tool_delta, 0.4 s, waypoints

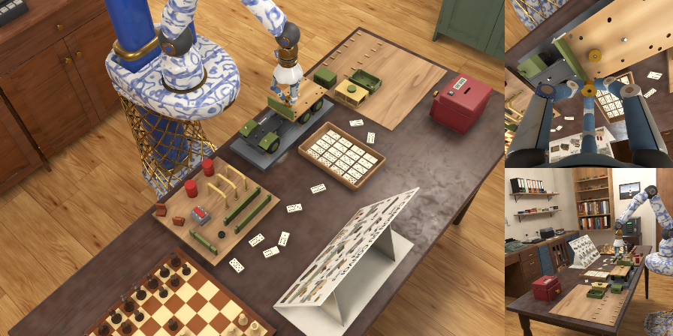R 40 1227 1194, 0 100 -2, 98 -1 -19, 19, tips 0 -17 146, 15 8 146, -16 9 146. Base. Camera 1398, -5 80 60, 100 6 0

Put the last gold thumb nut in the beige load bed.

R577531539499501503485t500508496i491495496m511493494 B500500500
